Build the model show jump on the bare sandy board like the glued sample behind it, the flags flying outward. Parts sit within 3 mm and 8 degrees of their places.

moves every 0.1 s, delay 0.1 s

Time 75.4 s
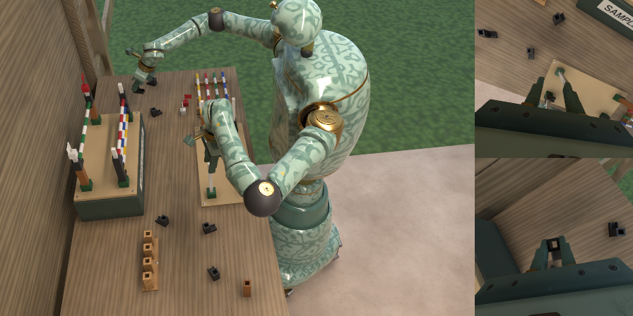C548 R398765596451586515528499596022e484704628 L480743462484598494462499592038e519700399

R534472479500519499500 L503498477497483504500
R534475477500519500500 L503499477496483504500
R536478477500519499500 L502500477496483504500
R537481477500519499500 L502502477497483504500
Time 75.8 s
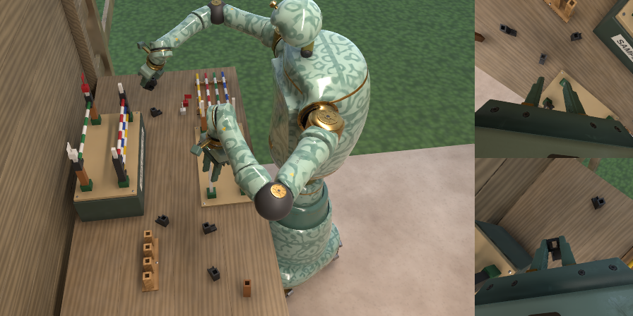C548 R410755588456586526551501586022e483698627 L481743454480597487442499581038e524698397

R539483475500519499500 L502504477496483504500
R540486474501519499500 L503506477496483503500
R540489473501519499500e491481476 L503508478496483503500
R541491473500519499500e492479475 L503510479495483503500
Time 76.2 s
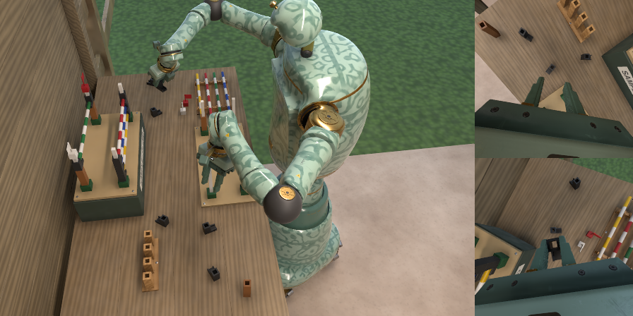C548 R428747576466586538575501566022e479689617 L482745442480595475421499561038e530697393

R541493473500519499500 L503510480495483503500
R541494473500519499500 L504511481495483502500
R541495473500519499500e493490472 L504512481495483502500e500501501
R542495472500519499500e494490471 L503512481495483502500e500504500
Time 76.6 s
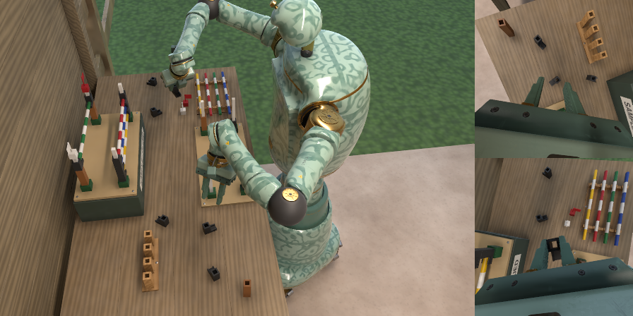C548 R445744564477586545590502543022e476683606 L483750433484592464408500539038e531698393

R542495472500519499500e495491469 L503512481495483501500
R540496473500517499500e496494473 L504513482495483501500
R537496475499514499500e496500476 L504513484495483501500
R528498481499509499500e496505482 L504513486496487500500
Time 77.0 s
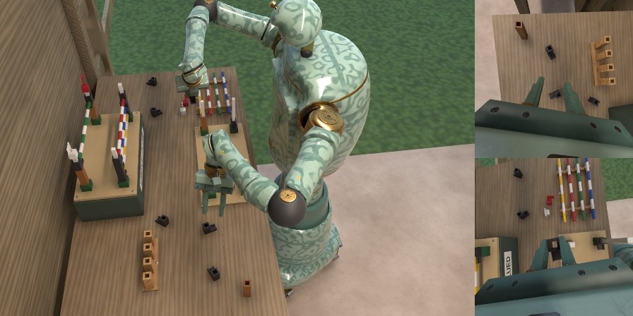C548 R462742552489586550598502518022e474681595 L484756425493589454401500513038e530699393

R518500487500504499500 L503512487497491500500
R509501493 L502507492498495500500
R504500498
hold
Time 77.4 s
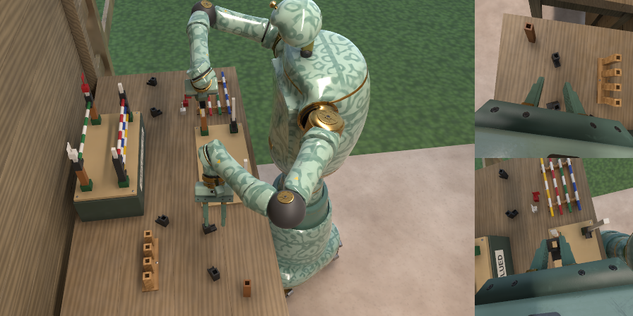C548 R469742547493586550599501512022e473682591 L485760421499587451400500501038e531701393

hold
R499501509500501500500
R498503517
R497505519
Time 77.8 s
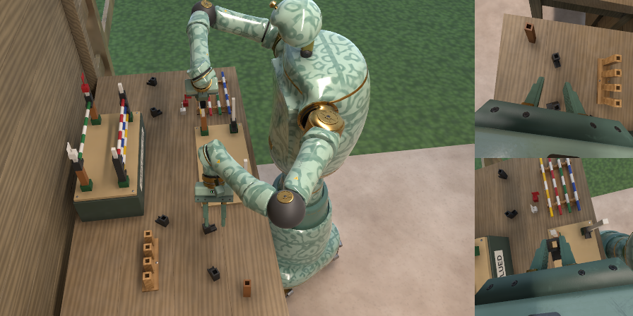C548 R469742550493586550599501511022e474683595 L485760421499587450400500501038e531700393

R498507515
R499506507
R500504502
R500504500
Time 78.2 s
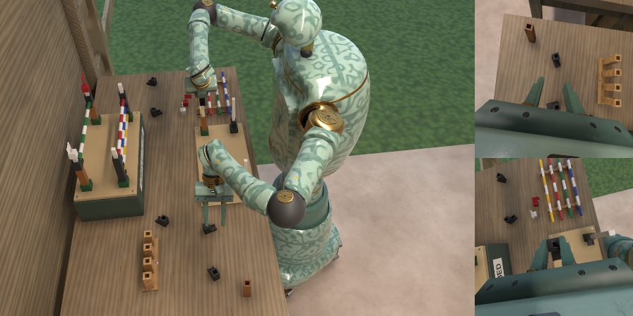C548 R468745555494587550599501511022e474684598 L485760421499587450400500501038e531700393

R500504500
R501502500
R501501500
hold
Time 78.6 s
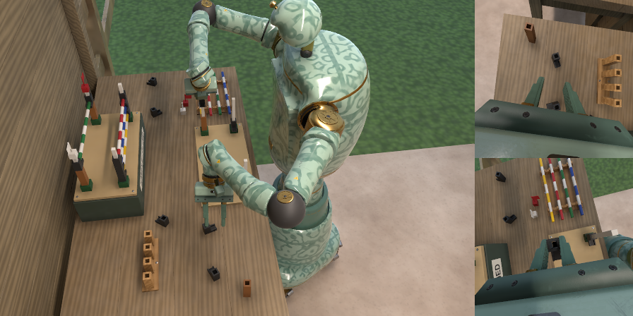C548 R468747555493586550599501512022e474685598 L485760421499587450400500501038e531700393

hold
R501509500
R501520500
R500530500
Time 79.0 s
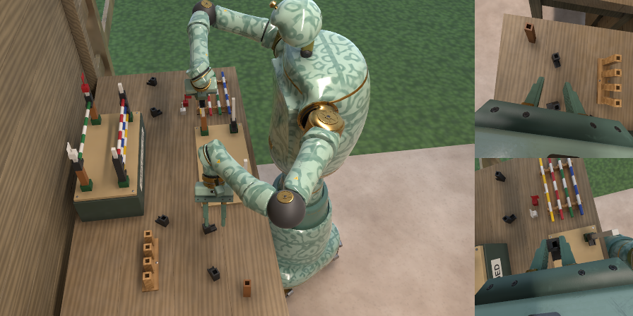C548 R468748555494586550599501511022e473686598 L485760421499587450400500502038e531700393

R500534500
R501528500
R501518500500500501516
R500508499
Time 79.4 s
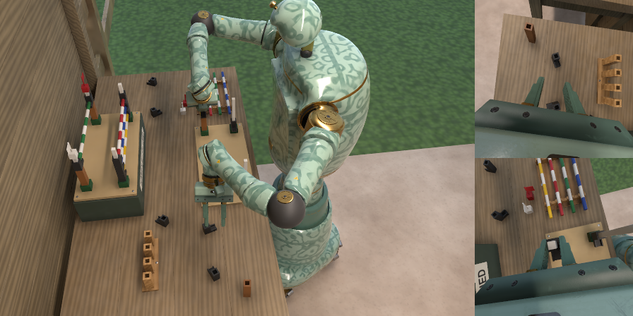C548 R468761555494586550599501511022e472695597 L485760421499587450400500502038e530700393

R500502500
hold
R501498500
R502490495
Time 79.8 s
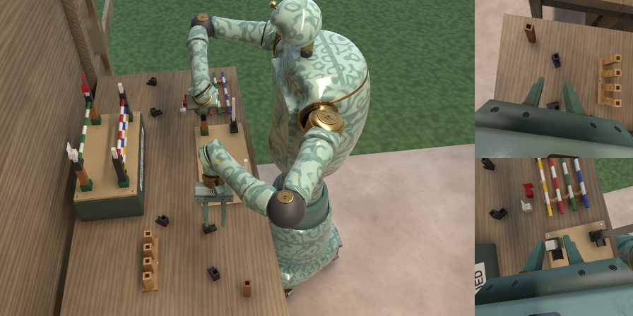C548 R468764555493586550599502512038e471697597 L485760421499587450400500502038e531700393

R502480489
R502467482
R502460482500500500490
R494469503
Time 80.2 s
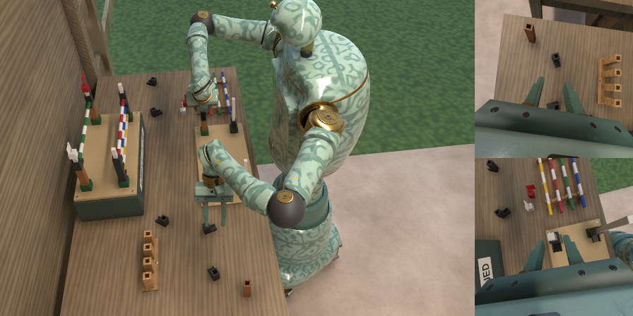C548 R468755550493586550599502511038e471691593 L485760421499587450400500501038e530700393

R484483528
R478493544
R477498549
R477500550
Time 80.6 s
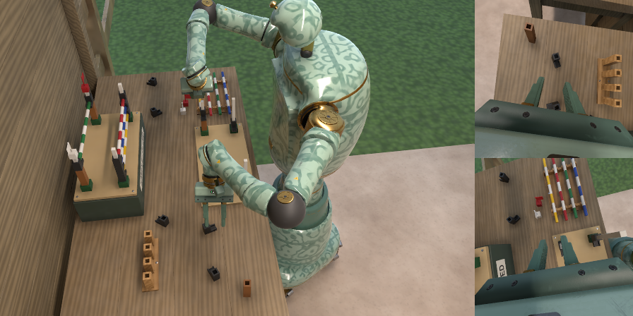C548 R463746559493586550599502512028e475684601 L485760421499587450400500502038e531700393

R477501548
R477507549
R477514548
R478522545
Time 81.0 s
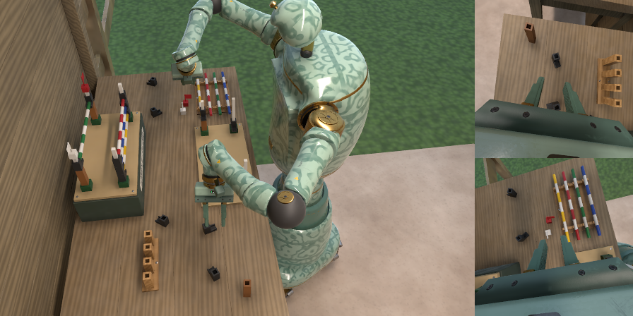C548 R452748583493586550599501511028e483684622 L485760421499587450400500502038e531700393

R480527543
R481531540
R482534538
R483535535
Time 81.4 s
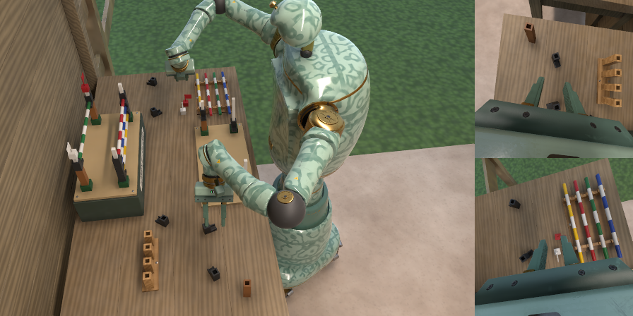C548 R443760601494586550599501511028e487692631 L485760421499587450400500502038e531700393

R485534532
R489526523
R493517515
R497508507
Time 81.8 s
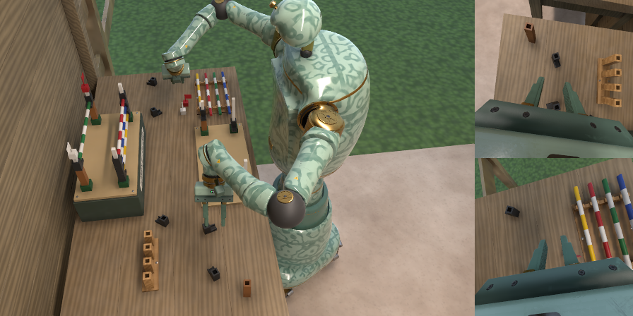C548 R438773614494586551599500512028e488699634 L485760421499587450400500502038e531700393

hold
hold
B499500500
R500500500 B490500500
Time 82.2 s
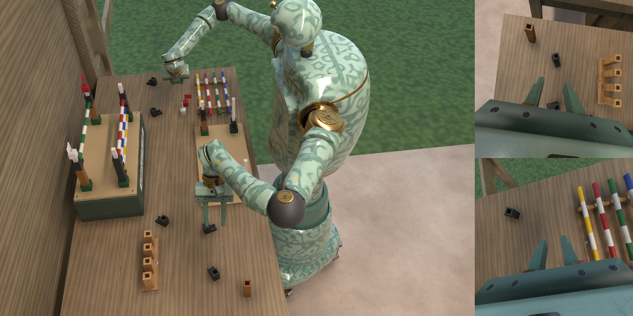C548 R437774615493586551599501512028e489700634 L485760421499587450400500502038e531700393

B476500500
B462500501
R505497500 B455500501
B457500501
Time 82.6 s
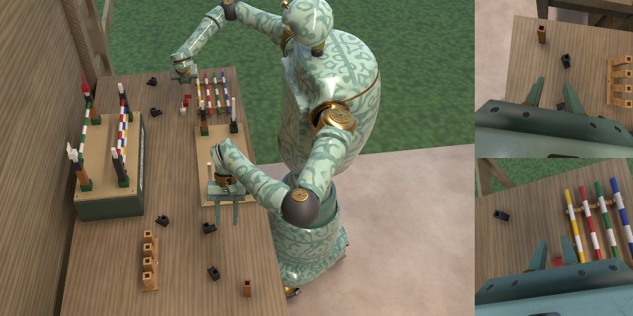C548 R452774616493586551599501512028e503700636 L500760423499587450400500501038e545700395

B468500501
B484500500
hold
hold
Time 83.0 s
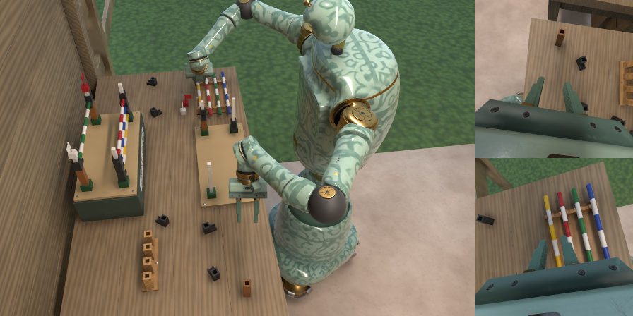C548 R460774617493586551599501512028e511700637 L509760424499587450400500501038e554700396

hold
hold
hold
hold
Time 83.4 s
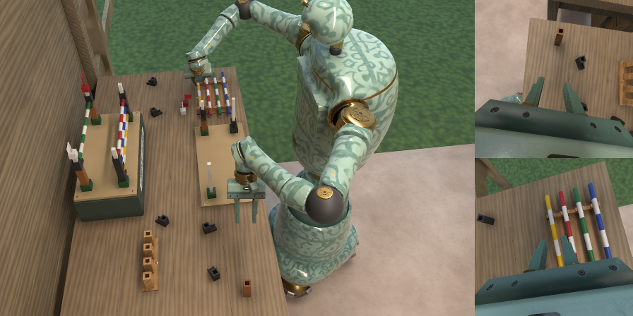C548 R460774617493586551599501512028e511700637 L508760424499587450400500501038e554700396

hold
hold
hold
R501508498 L501502491
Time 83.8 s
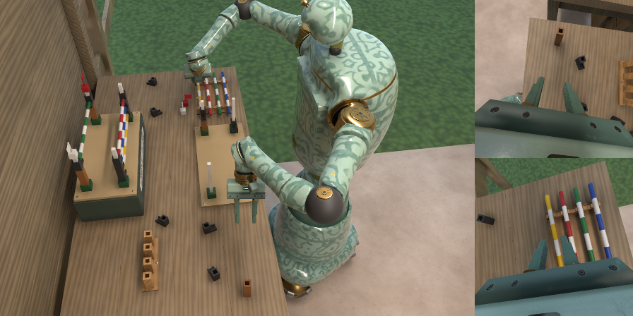C548 R460774617493586551599501512028e511700637 L508760424499587450400500501038e554700396

R500516496 L501505480
R500517499 L501509468
R500515504 L501512458
R500509504 L502513453
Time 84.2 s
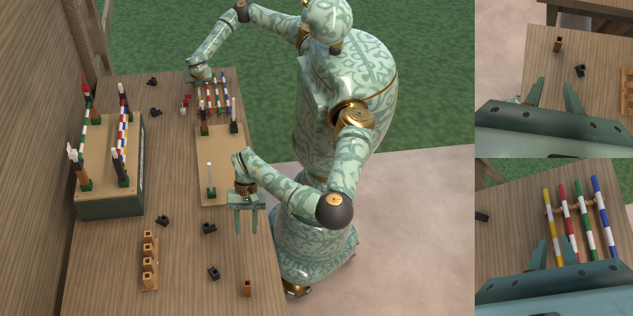C548 R460781617493586551599501512028e510704635 L508764411500587451400500501038e563704392

L502513452
L502513456500500501500
L502513460
L501512472
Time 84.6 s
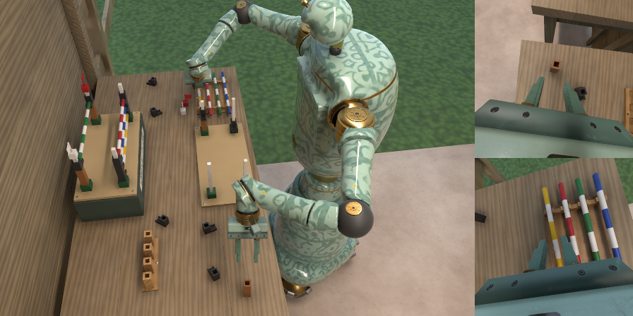C548 R460782617493586551599501512028e510704636 L508770392499587451400500501038e573707389

L500511484
L500507494
L500502499
hold
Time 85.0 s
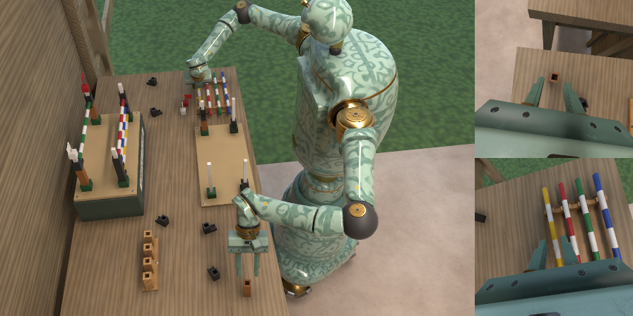C548 R460782617493586551599501512028e510704636 L508773387499587451400499501038e575708389

hold
R500505503
R500511506
R500516509
R499517510
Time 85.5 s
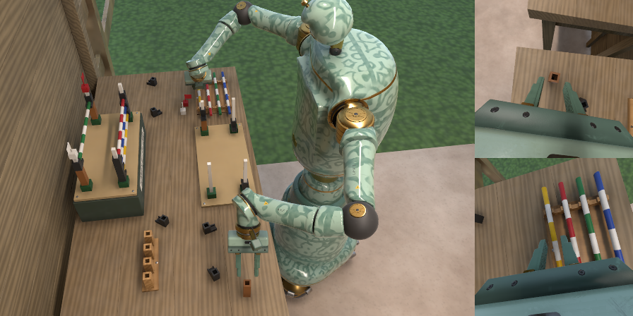C548 R459785619493586551599501512028e510706636 L508773387499587451400499501038e575707389

R499515508
R499509506
R500504503
hold
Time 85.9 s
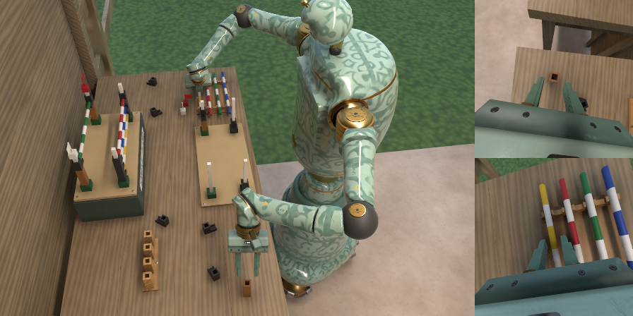C548 R459791622493586551599501512028e511709636 L508773388499587451400499501038e575707389

hold
R500500500500500499479
hold
hold
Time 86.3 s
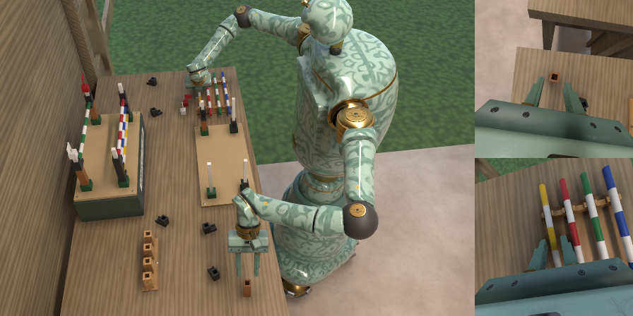C548 R459791623494586551599500512011e511709636 L508773387499587451400499501038e575707389

hold
R501498500
R501489500
R501477499
R502462496
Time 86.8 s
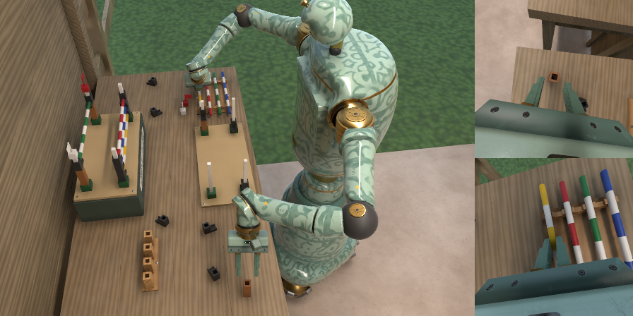C548 R459788623494586551599500512011e511708636 L508773388499587451400499501038e574708389

R503452493
R504447491
R505446490
R506446488
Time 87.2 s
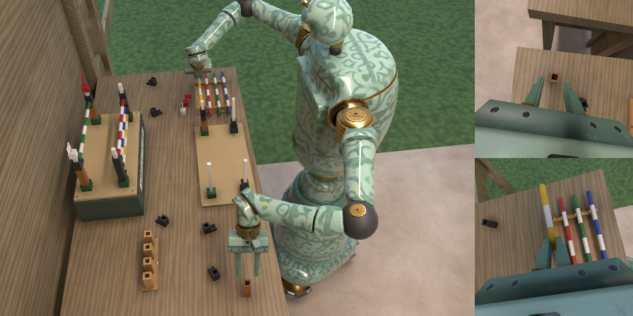C548 R460764618493586550599501512011e514695639 L508773388499587451400499501038e574707389

R507447486
R509449481500500500500
R512451475
R515457470e497471484
